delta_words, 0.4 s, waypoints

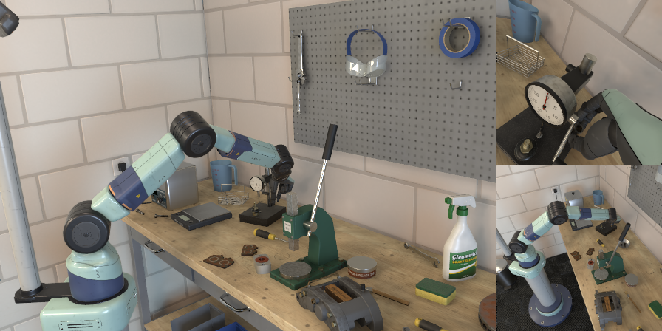R 58 590 1678, -22 97 14, 32 -7 94, 10, tips 15 33 124, 24 56 126, 6 60 125, -10 41 60, -21 40 54. Camera 668, -2 26 97, 100 7 0

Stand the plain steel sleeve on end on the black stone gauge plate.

R left 4 down 24 away 3 tipaway 0 close 10t500504499i500497499m500498499r500500500l500500500
